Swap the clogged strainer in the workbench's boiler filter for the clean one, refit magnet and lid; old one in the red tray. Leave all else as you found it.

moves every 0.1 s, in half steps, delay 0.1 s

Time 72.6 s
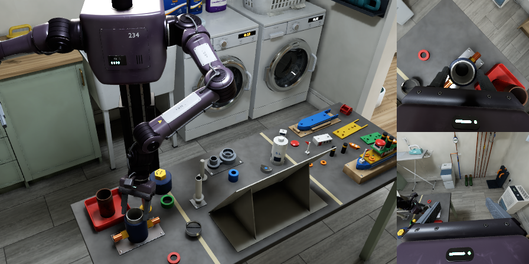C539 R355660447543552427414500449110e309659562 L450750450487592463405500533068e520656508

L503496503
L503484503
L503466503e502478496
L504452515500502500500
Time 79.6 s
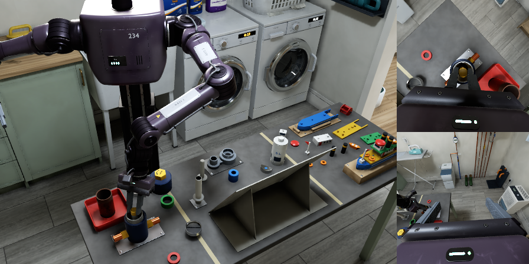C539 R355660448543552427414500449110e309659562 L450746450488593465405500532021e520653507

hold
hold
L503502503500500500537
hold
hold
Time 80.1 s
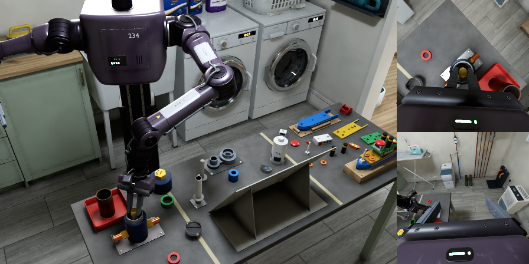C539 R355660448543552427414500449110e309659562 L450746450488593464405500532021e520654507

hold
hold
hold
hold
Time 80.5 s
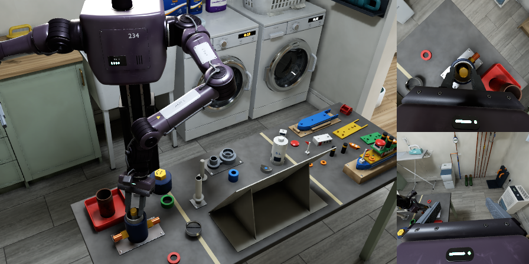C539 R355660448543552427414500449110e309659562 L450746450488593465405500532050e520654507

hold
L501484502
L501462502500498500500
L505450512504486502500e499474496
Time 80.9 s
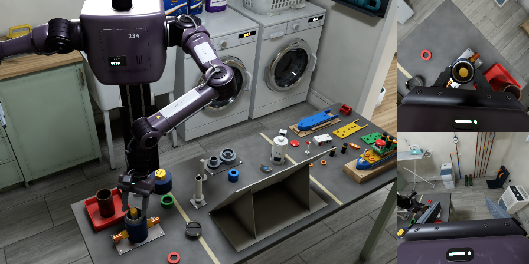C539 R355660448543552427414500449110e309659562 L450744450488593465405500532058e521652507

L512452529509464505500
L519464557514446507500
L528482586516438507500
L532496604516434507500e514500507
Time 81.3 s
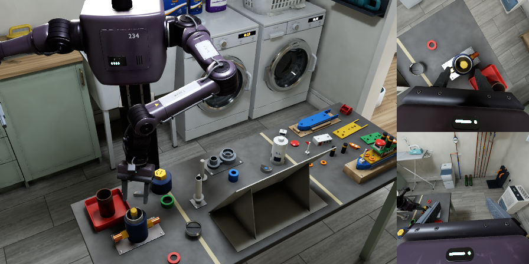C539 R355660448543552427414500449110e309659562 L453735459494595469400495502058e524650508

L534500609516432507500e514478504
L533502611518432509500e513460503
L531506612519432507500e511458501
L530516611519430507500e508462501
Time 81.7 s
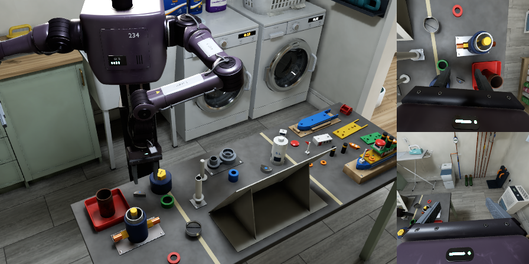C539 R355660448543552427414500449110e309659562 L459735482501598480413491452058e527644509

L531530605519428507500e515486506
L526540593519434507500e517520511
L519546575516444507500e523540515
L514542554512456505500e519536513
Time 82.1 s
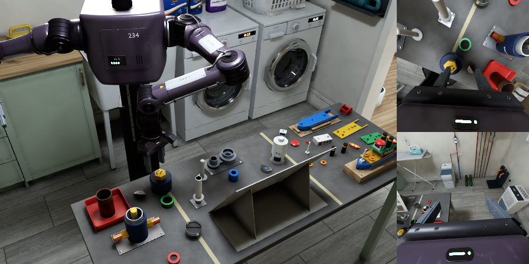C539 R355660448543552427414500449110e309659562 L465742503502600495447497415058e532646511

L511532535508470504500
L505520522504484502500
L502508512501494502500
hold
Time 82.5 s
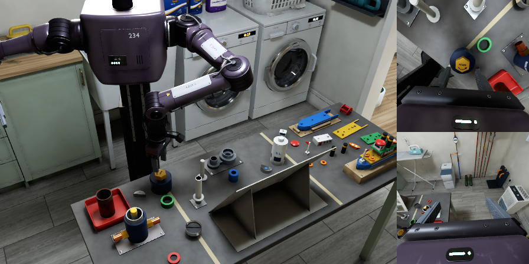C539 R355660448543552427414500449110e309659562 L467748510500600500465500406058e534650513

L503498500
hold
hold
L501516502
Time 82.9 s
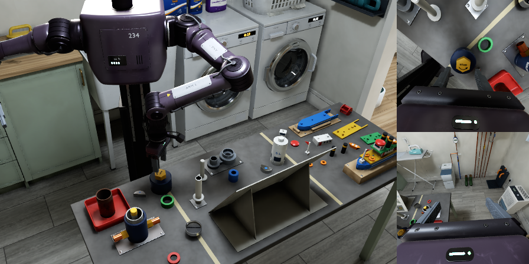C539 R355660448543552427414500449110e309659562 L467748510500600500465500406058e534650513

L501532502
L501542502
L501544502
L501538502
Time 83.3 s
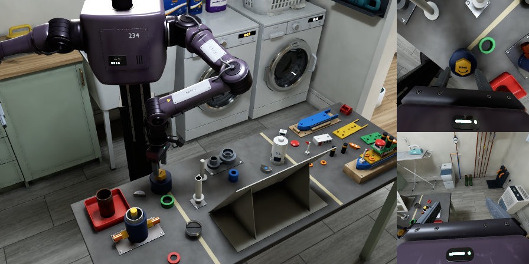C539 R355660448543552427414500449110e309659562 L467756509500600500465500406058e533655513

L501528502
L501514502
hold
hold
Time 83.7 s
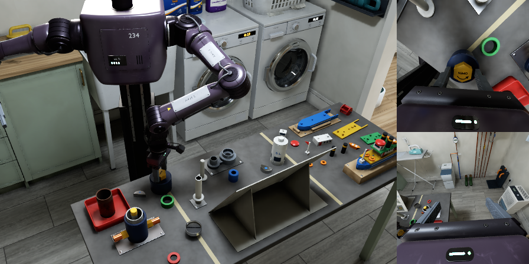C539 R355660448543552427414500449110e309659562 L467761509500600500465500406058e532657513

L501498502500500500460
L501498502500500500460
L501500502500500500460
L503500503500500500460
L503498503500500500460
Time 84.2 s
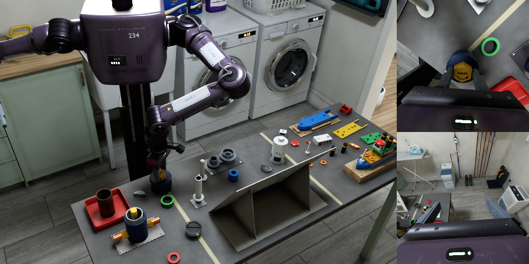C539 R355660448543552427414500449110e309659562 L467761509500600500465500406041e532657513

hold
L501494502
L501474502498496501500
L500448503498492501500
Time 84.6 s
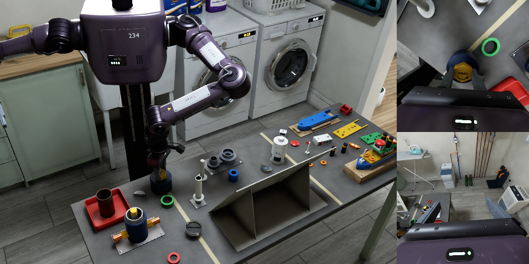C539 R355660448543552427414500449110e309659562 L467761509500600500465501406040e532657513

L501422502500482500500e509458498
L501404502502472499500e504432492
L501394502500468500500e503416495
L499394498500466500500e499404498
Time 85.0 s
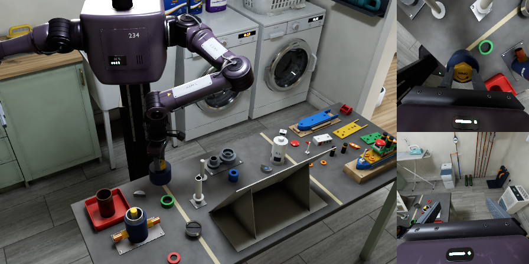C539 R355660448543552427414500449110e309659562 L467745509500600500478500402040e534647513

L497406487502464499500e489402499
L493422470502464499500e480412501
L485446445500464500500e475434498
L478468421500464500500e466472487
